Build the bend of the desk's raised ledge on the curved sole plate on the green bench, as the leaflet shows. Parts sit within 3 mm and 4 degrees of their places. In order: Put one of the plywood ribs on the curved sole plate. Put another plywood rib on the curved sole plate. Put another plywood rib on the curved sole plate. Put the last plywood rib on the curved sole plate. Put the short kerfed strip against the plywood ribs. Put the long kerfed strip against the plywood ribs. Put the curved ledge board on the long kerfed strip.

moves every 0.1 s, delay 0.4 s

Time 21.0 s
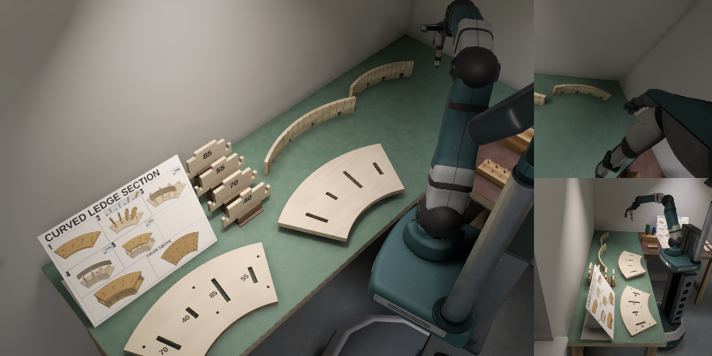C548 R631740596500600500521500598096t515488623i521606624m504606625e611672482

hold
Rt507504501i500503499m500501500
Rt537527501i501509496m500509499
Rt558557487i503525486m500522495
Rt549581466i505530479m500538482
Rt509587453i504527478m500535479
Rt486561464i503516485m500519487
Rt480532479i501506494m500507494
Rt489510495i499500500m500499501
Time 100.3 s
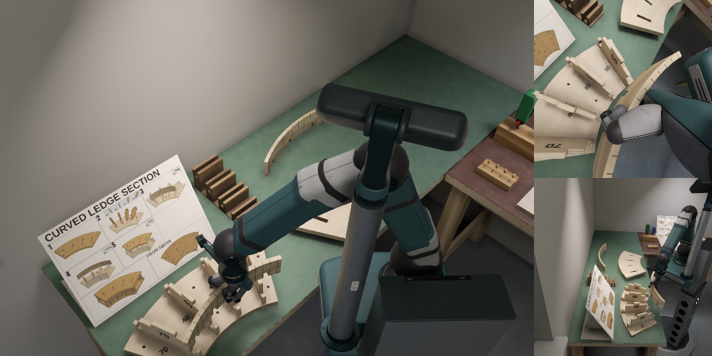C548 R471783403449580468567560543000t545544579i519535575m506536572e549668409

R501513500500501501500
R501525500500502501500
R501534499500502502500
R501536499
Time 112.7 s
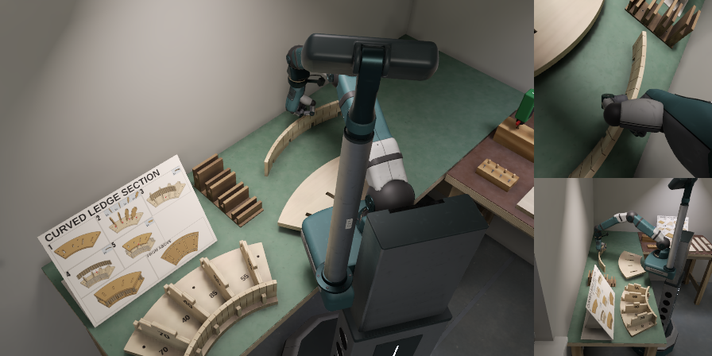C548 R532807603551580532433560457000t554550567i519535574m506536572e549708526

hold
hold
hold
hold
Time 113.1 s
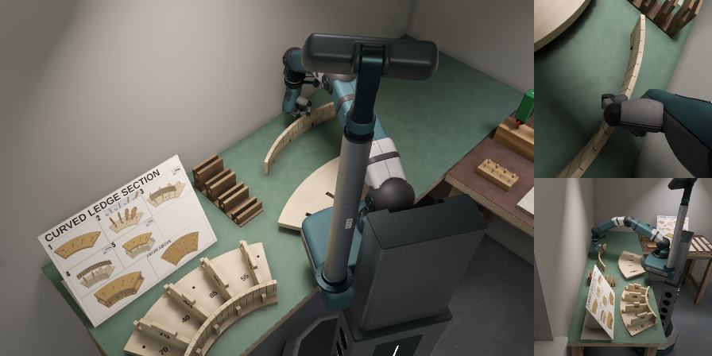C548 R530811607551580532433560457000t554550567i519535574m506536572e548714529

R499507500
R498514500
R498522500
R500525500
R501521499
R501514499
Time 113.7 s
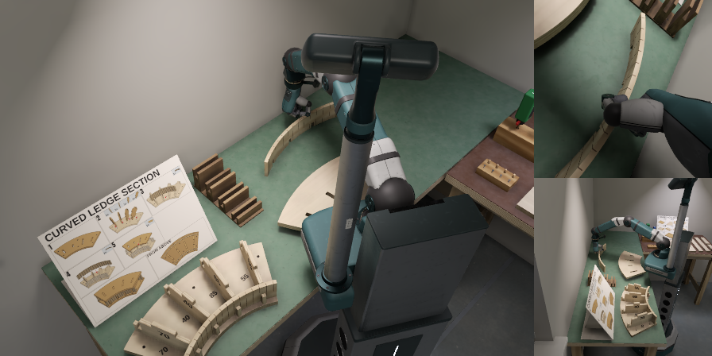C548 R530812607551580532433560457000t554550567i519535574m506536572e548715529

R501506499
hold
hold
Rt497499503
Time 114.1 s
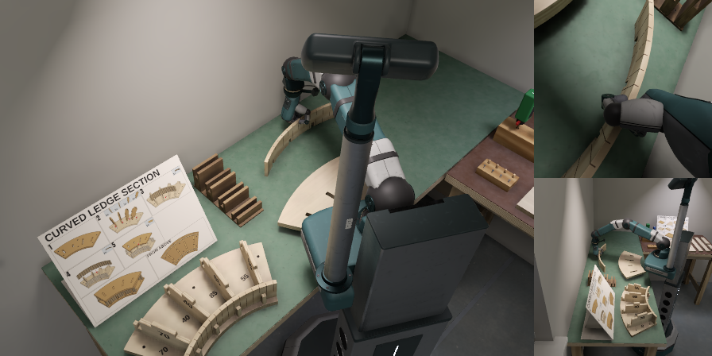C548 R530821607551580532433560457000t554550567i519535574m506536572e547721531

Rt496498504
Rt496498504
Rt496499503
Rt495499503
Rt495499503
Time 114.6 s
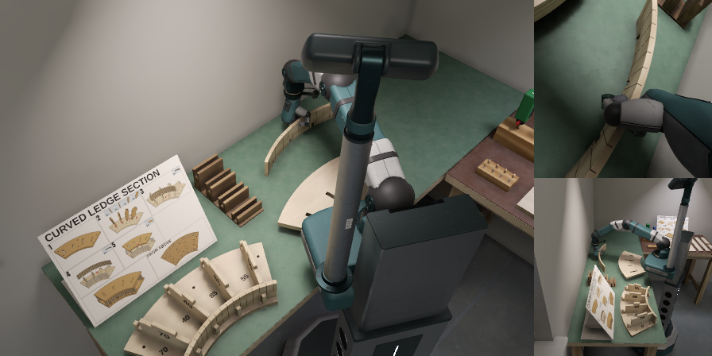C548 R530822606551580532433560457000t552549569i519535574m506536572e547721531

Rt495500502
Rt494500501i500500501
Rt494501501
Rt494501500
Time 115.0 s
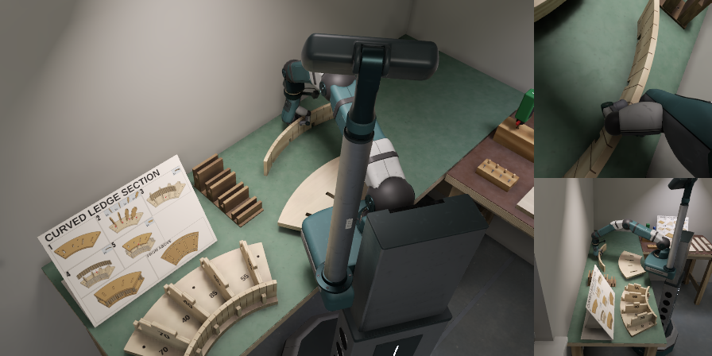C548 R530822606551580532433560457000t548547574i519535574m506536572e547721531

Rt494502499
hold
R500500500
R500494500
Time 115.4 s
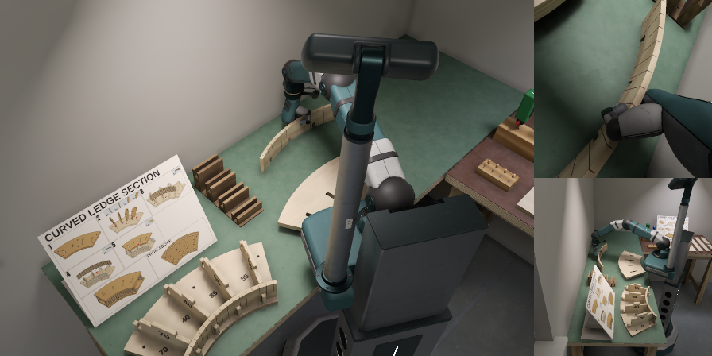C548 R530822606551580532433560457000t545546576i520534575m506536572e547721531

R500487498
R499478485500499500500
R497473469
R493471456500499500500
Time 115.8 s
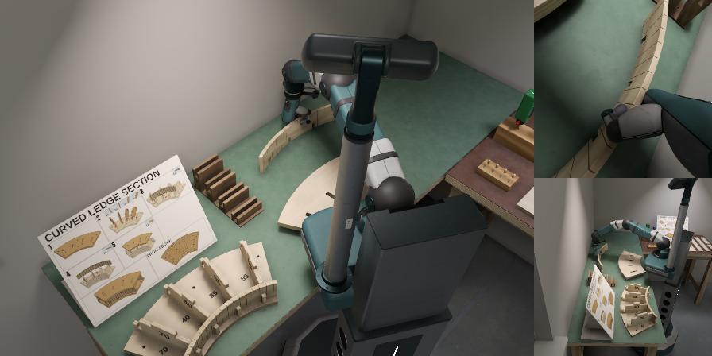C548 R530822606551580532433560457000t545545577i520535575m506536572e547720531

R490473450
R487475448499499500500
R484476447
R481478447
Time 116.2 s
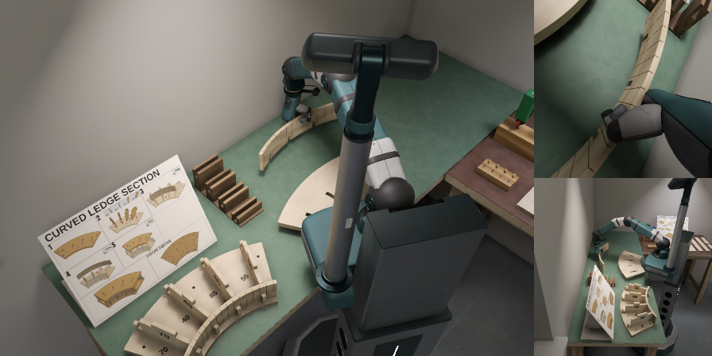C548 R529813598550580533433560457000t544545578i520535576m506536572e547705524

R479480447
R476482448
R474483449
R472484449
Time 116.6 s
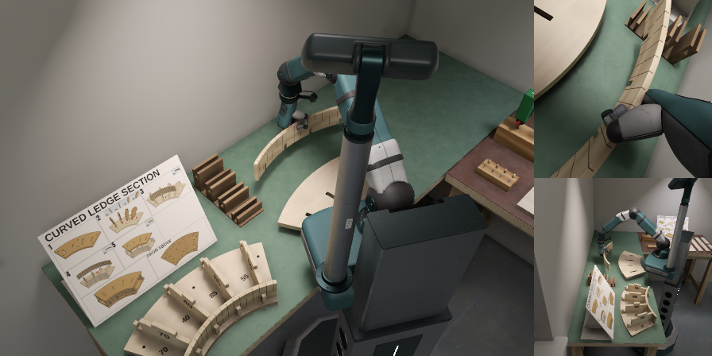C548 R524804577550580534433560456000t544545578i520535576m506536572e545689510

R470486449
R468488450499501500500
R467490451
R465491452499502500500
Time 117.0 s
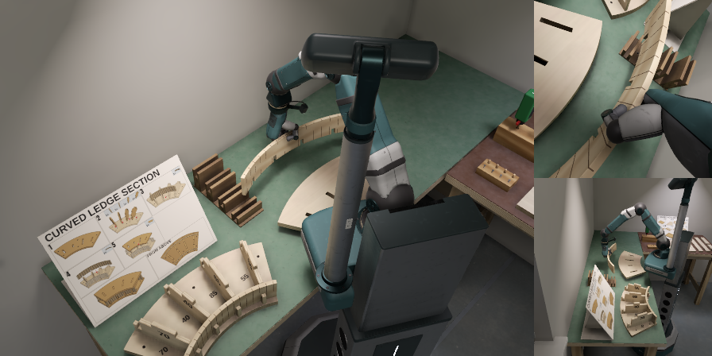C548 R514797556550580534433560456000t544545578i520535576m506536572e543679497

R464492453
R463494453
R462496453499501500500
R461497454500502500500
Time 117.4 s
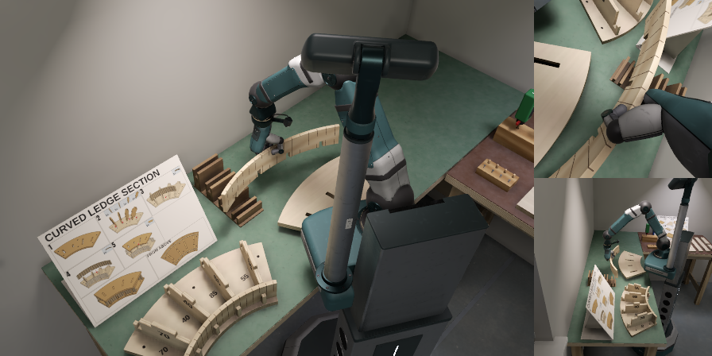C548 R501792536550580533433560457000t544545578i520535576m506536572e540675486

R461498454
R460500455500501500500
R460502455500501500500
R459503455500501500500
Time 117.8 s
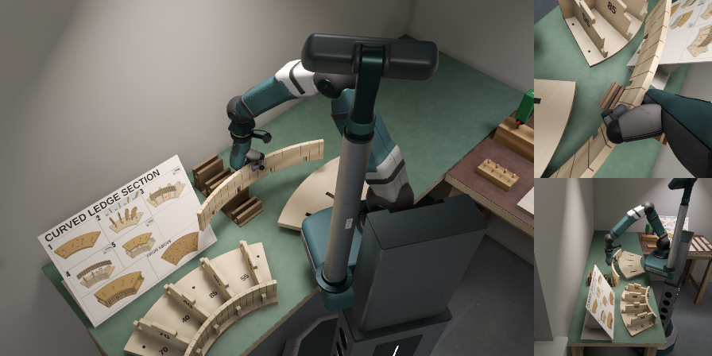C548 R488790519551580532432560458000t544545578i520535576m506536572e536675480

R460504454500501500500
R461506454500501500500
R461507454
R462509454
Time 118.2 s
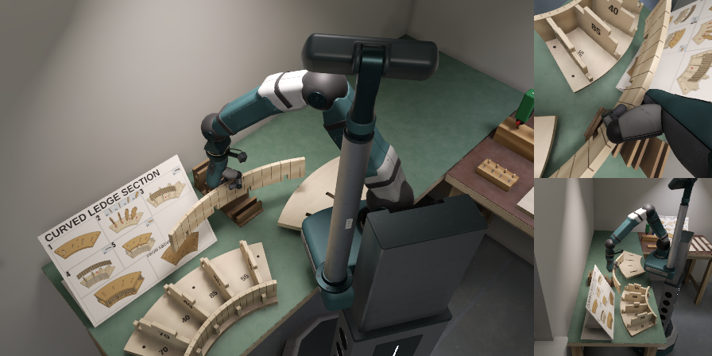C548 R470790499551580531431560459000t544545578i520535576m506536572e526678472

R464510453
R467512453500499501500
R471513454500498501500
R478514461
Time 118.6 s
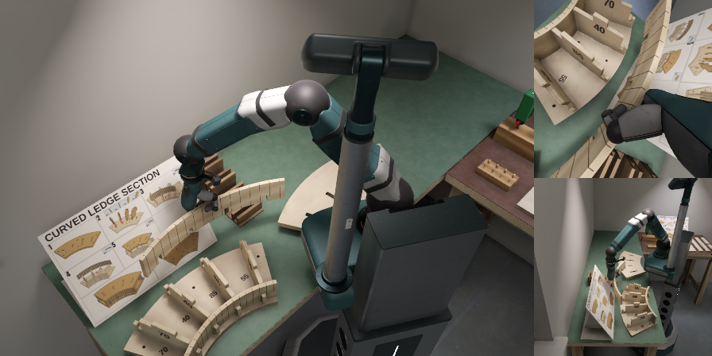C548 R455793481552580531431560459000t544545578i520535576m506536572e516685465

R486513469500498500500
R492510480
R496507488
R499504495
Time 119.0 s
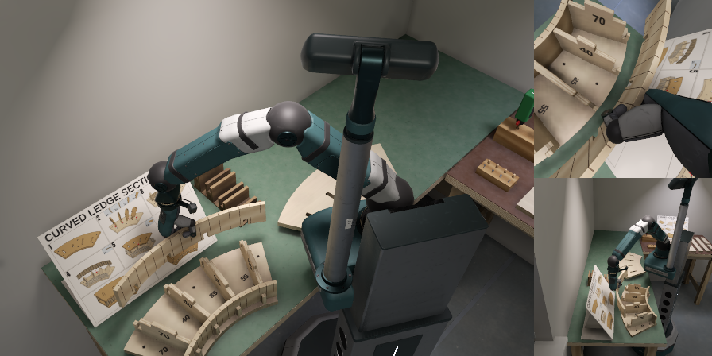C548 R442798462551580532432560458000t544545578i520535576m506536572e508693457

R500502498
hold
hold
hold
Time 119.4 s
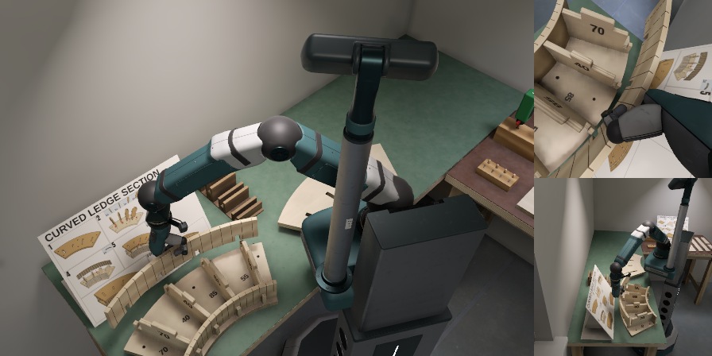C548 R439802455551580532433560457000t544545578i520535576m506536572e505696454

R501500500500499500500
R503501499
R504502497500498499500
R504503497
R504503497500498499500
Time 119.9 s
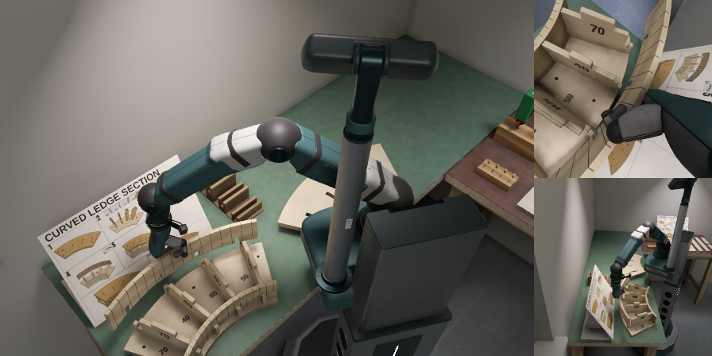C548 R439802455551580532432560457000t544545578i520535576m506536572e505696454

R504503497500499498500
R504503497500499498500
R504503497500498499500
R505503497500498499500
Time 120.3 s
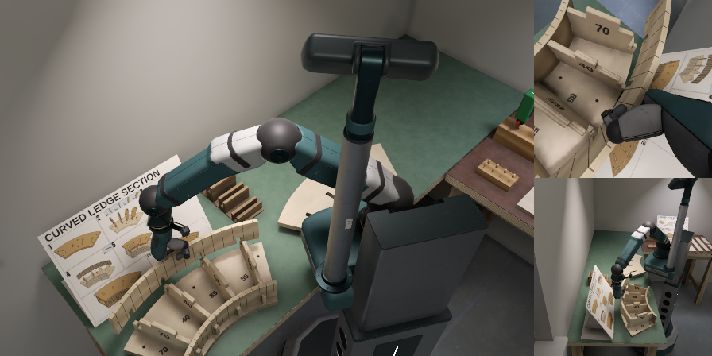C548 R441804454551579534434561455000t544545578i520535576m506536572e505696453

R505502497500498498500
R504503498
R503504498
R503505498
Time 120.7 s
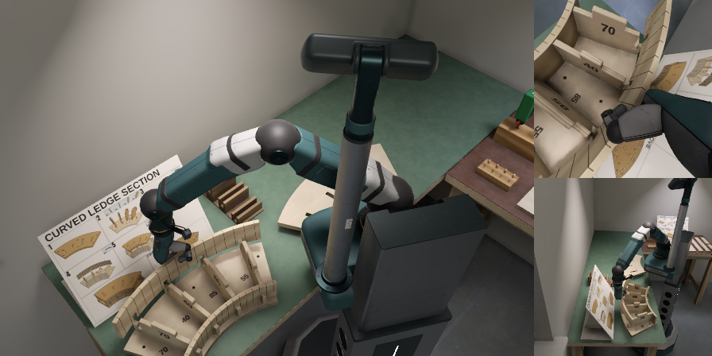C548 R442805452551578535436562454000t544545578i520535576m506536572e505697453

R502505499
R501505499
R500505500
R500505500
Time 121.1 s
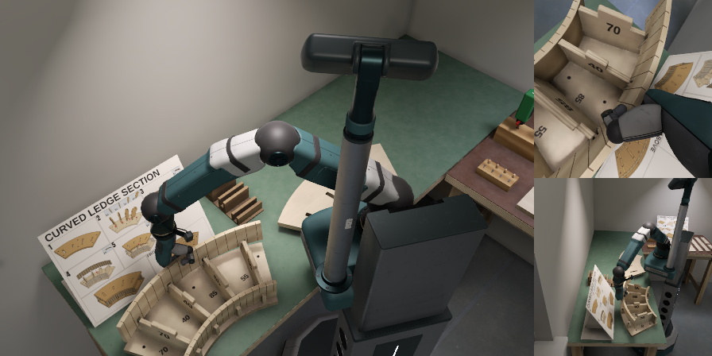C548 R444807451552577535438563453000t544545578i520535576m506536572e504697452

R500505500
R501505500
R501505500
R500505500
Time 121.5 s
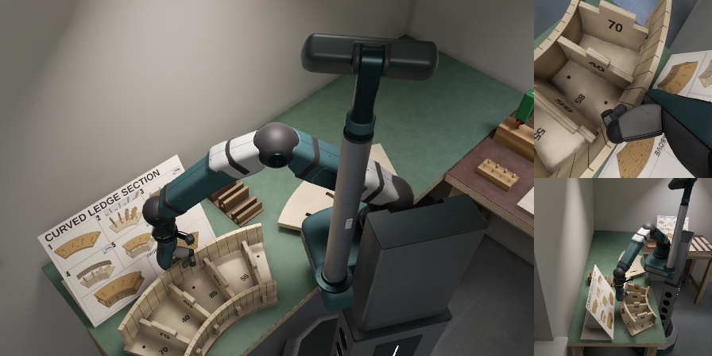C548 R444810451552577535438563453000t544545578i520535576m506536572e504698452

R500505500
R500505500
R500505501
R500505501
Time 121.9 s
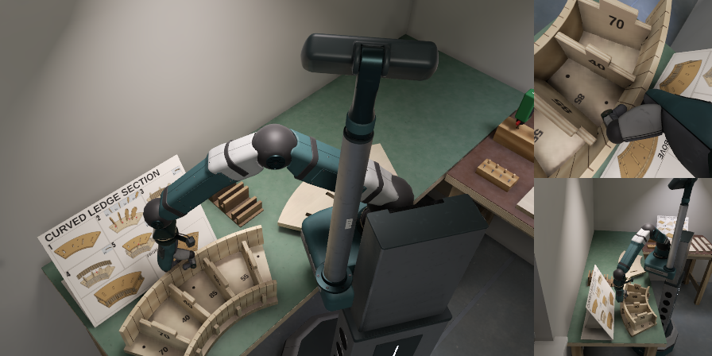C548 R444812451552577535438563453000t544545578i520535576m506536572e503699452

R500506500
R500506500
R500506500
R500507500
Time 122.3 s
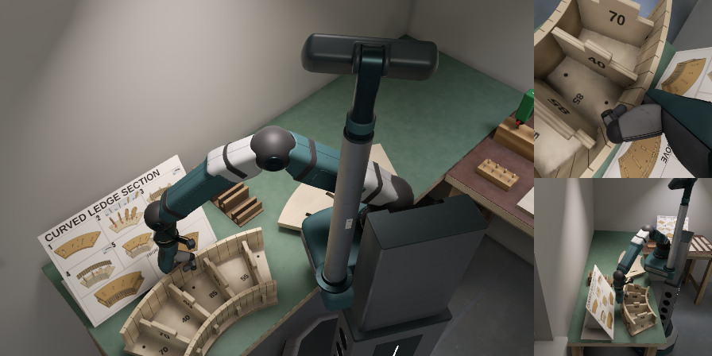C548 R444814451552577535438563453000t544545578i520535576m506536572e502701452

R500499500
hold
hold
hold
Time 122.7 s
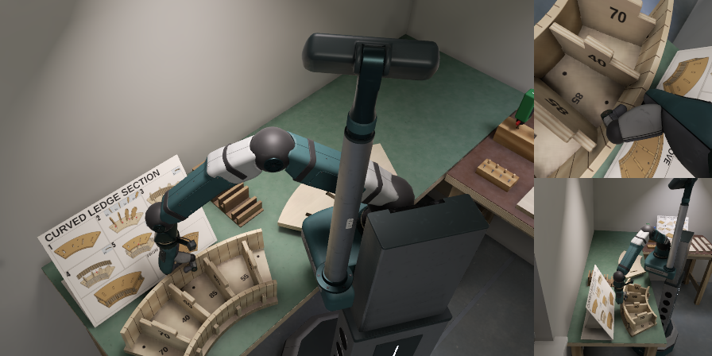C548 R444816451552578535438563453000t544544578i519534576m506536572e502701452

hold
hold
R499495500
R499490500
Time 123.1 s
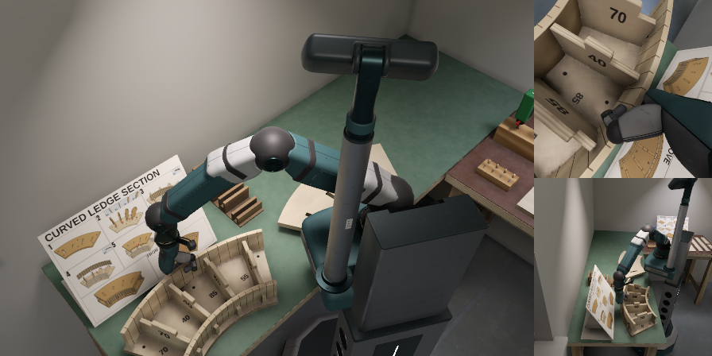C548 R444815451552578535438563453000t544545578i519535576m506536572e502701452

R500487500
R501486500
R501486500
R500487500
R500490500
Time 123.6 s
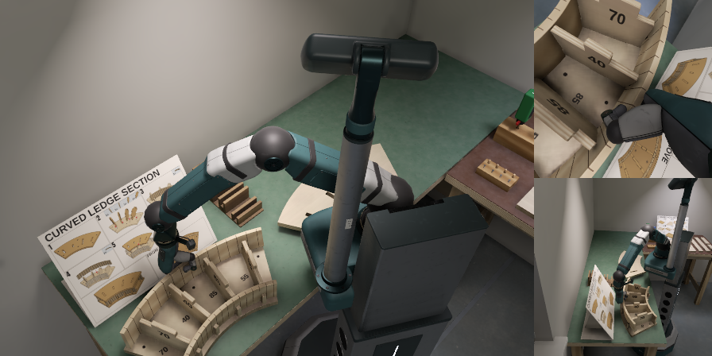C548 R444813451552578535438563453000t544545578i520535576m506536572e503700452

R500493500
R500496500
hold
hold
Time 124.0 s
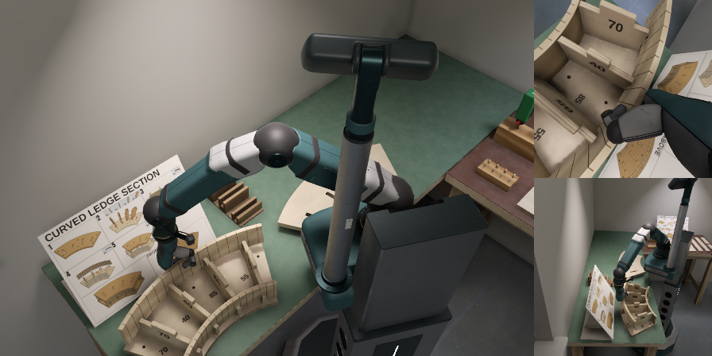C548 R444808451552578535438563453000t544545578i520535576m506536572e504697452

hold
R499498501
R498497502500499499500
hold
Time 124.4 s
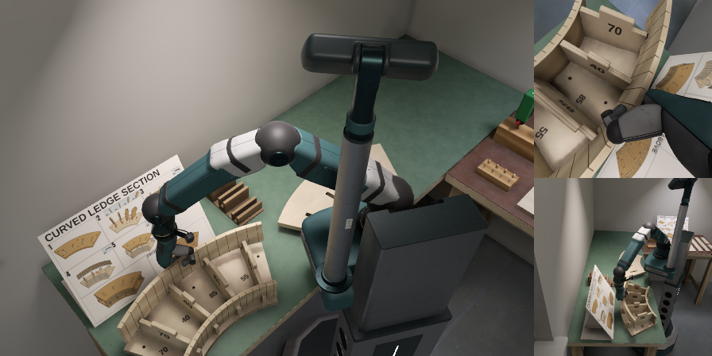C548 R444807451552577535438563453000t544545578i520535576m506536572e505697452

R500501500
R501503499
R501505499
R501505500
R501506500
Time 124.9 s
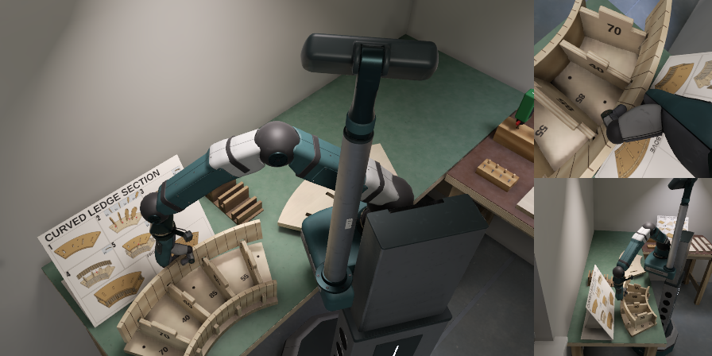C548 R443806451553577536439564453000t544545578i520535576m506536572e504698452

R500505500
R500506500
R500505500
R500506500
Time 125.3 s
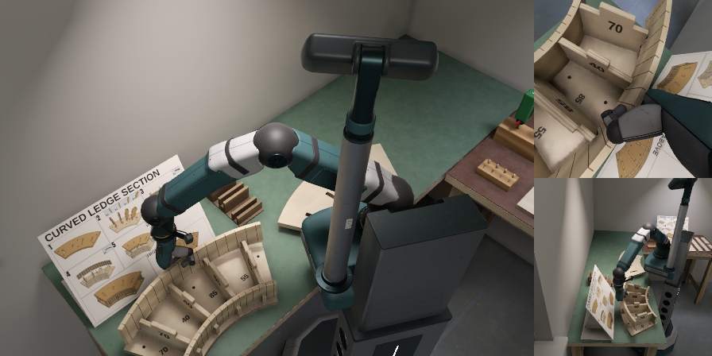C548 R443808451553577536439564453000t544545578i520535576m506536572e504698452

R500505500
R500505500
R500505500
R500505500
